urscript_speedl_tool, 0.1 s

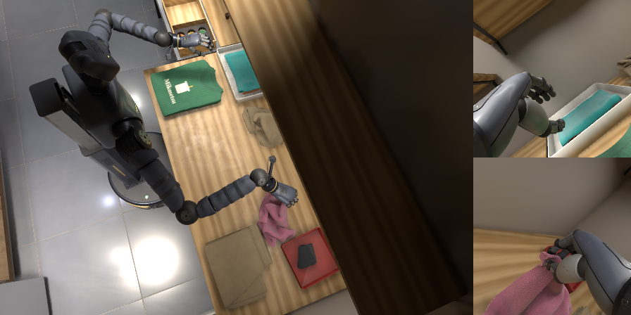R 319 1206 225, 30 95 -11, 88 -32 -36, 0, tips 19 49 120, 25 61 126, 3 57 125, -13 53 122, -27 55 110. L -65 1183 958, 71 71 1, -71 71 -2, 45, tips 15 -17 125, 21 -77 125, 4 -77 125, -13 -78 122, -28 -80 109. Base. Camera 2136, 7 95 32, 100 -7 0

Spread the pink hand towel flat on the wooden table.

speedl(in_tool([0.042, -0.019, -0.187, -0.37, 0.11, -0.35]), a=5) # right
rq_move(255) # right
set_thumb([0.000, 0.000, 0.000]) # right
set_index([0.000, 0.000, 0.000]) # right
set_middle([0.000, 0.000, 0.000]) # right
set_ring([0.000, -0.014, 0.001]) # right
set_little([0.000, 0.000, 0.000]) # right
speedl(in_tool([0.000, 0.000, 0.000, 0.00, 0.00, 0.00]), a=5) # left
rq_move(134) # left
set_thumb([0.000, 0.000, 0.000]) # left
set_index([0.000, 0.000, 0.000]) # left
set_middle([0.000, 0.000, 0.000]) # left
set_ring([0.000, 0.000, 0.000]) # left
set_little([0.000, 0.000, 0.000]) # left
set_base([0.000, 0.000, 0.00])
